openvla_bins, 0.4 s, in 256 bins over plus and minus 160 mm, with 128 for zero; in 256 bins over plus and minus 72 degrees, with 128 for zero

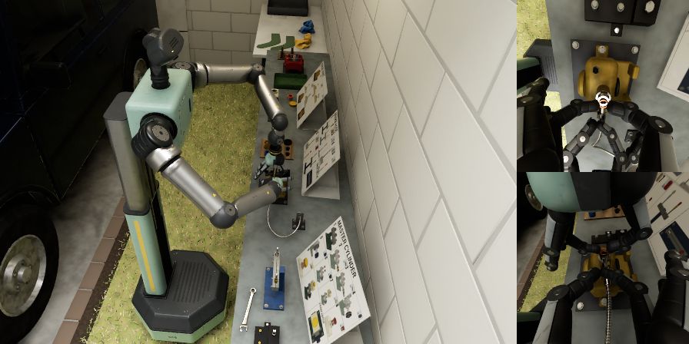R 70 46 1912, 4 -14 99, 100 7 -3, 0, tips 0 -12 144, 23 91 138, 0 3 145, -23 91 138. L 76 19 1950, -2 76 65, 100 6 -4, 9, tips 0 15 129, 23 -83 143, 0 -12 131, -23 -88 141. Base. Camera 1398, 3 -76 -65

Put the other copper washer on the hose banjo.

128 128 128 128 128 128 0 128 128 128 128 128 128 128 128 128 128 128 128 127 130 130 128 128 128 0 128 128 128 128 128 128 128 126 128 128 128 128 128 128 128
